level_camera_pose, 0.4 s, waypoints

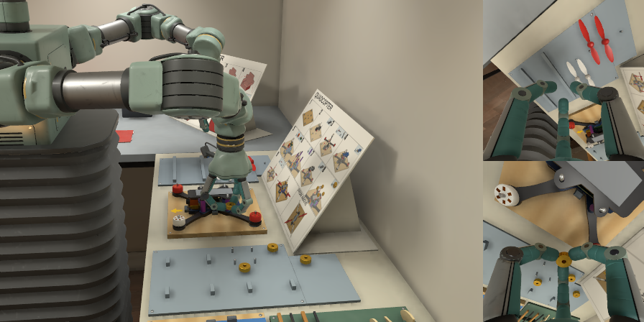R -17 512 994, 0 100 0, 98 0 20, 17, tips 0 -16 131, 15 8 131, -15 8 131. L -87 442 1401, 0 100 0, 100 0 7, 25, tips 0 21 147, 18 -10 147, -18 -10 146. Base. Camera 572, 1 37 93, 100 -2 0
R496628498500600500598500520017t500500500i500500500m500500500 L478610600500600500600500507025t500500500i500500500m500500500 B500500500

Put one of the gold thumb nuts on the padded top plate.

R480625516500600500571500571003t500504498i491496495m509495494 L478611600500600500600500507026i500500499
